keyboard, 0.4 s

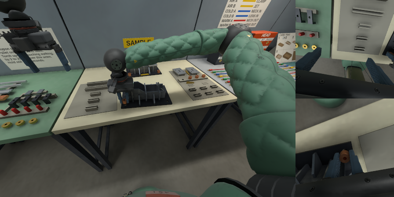R -121 354 377, 0 100 0, -99 0 -12, 23. L -385 176 373, 0 100 0, 99 0 11, 110. Camera 389, 0 67 74, 100 0 0

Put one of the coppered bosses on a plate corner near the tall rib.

R> f17 x23
